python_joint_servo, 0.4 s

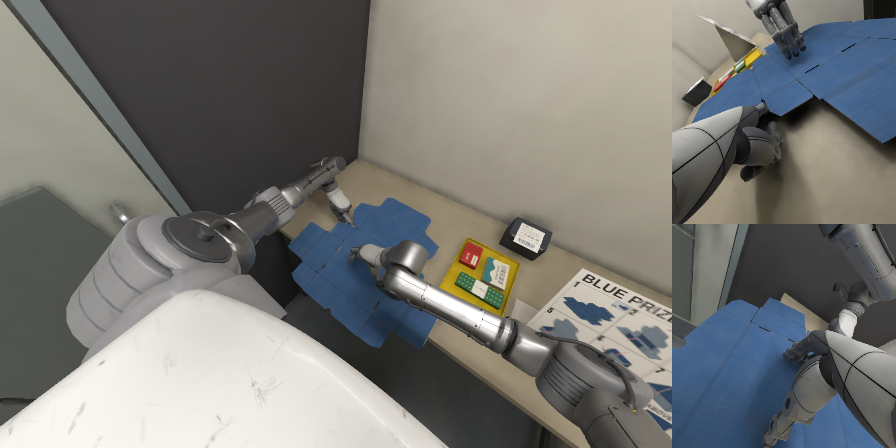R joints 52 12 -84 94 39 -47 19, 460 208 821, 0 2 -100, 17 98 2, 104, tips 9 -10 133, 25 113 135, 6 113 135, -11 113 131. L joints 35 37 -14 49 76 -88 -99, 618 448 769, 0 5 -100, 2 100 5, 0, tips 29 -91 94, 29 -156 103, 5 -36 78, -10 -31 74. Torso joints 812. Base. Head 39 50. Camera 117 52 1506, 50 41 -77, 63 -78 0
right.servo_j([0.911, 0.204, -1.469, 1.646, 0.683, -0.819, 0.339])
right.gripper.move(0.104)
right.move_thumb(0.009, -0.010, 0.133)
right.move_index(0.025, 0.113, 0.135)
right.move_middle(0.006, 0.113, 0.135)
right.move_ring(-0.011, 0.113, 0.131)
left.servo_j([0.619, 0.654, -0.248, 0.859, 1.320, -1.540, -1.719])
left.gripper.move(0.000)
left.move_thumb(0.029, -0.091, 0.094)
left.move_index(0.029, -0.156, 0.103)
left.move_middle(0.005, -0.036, 0.078)
left.move_ring(-0.010, -0.031, 0.074)
torso.move(0.812)
base.move(0.000, 0.000, 0.000)
head.move(0.682, 0.870)

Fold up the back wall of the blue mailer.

right.servo_j([0.893, 0.180, -1.500, 1.537, 0.685, -0.734, 0.312])
right.move_index(0.025, 0.112, 0.135)
left.servo_j([0.622, 0.653, -0.249, 0.853, 1.321, -1.540, -1.722])
left.move_thumb(0.028, -0.090, 0.094)
left.move_index(0.030, -0.154, 0.106)
left.move_middle(0.006, -0.038, 0.074)
left.move_ring(-0.010, -0.034, 0.069)
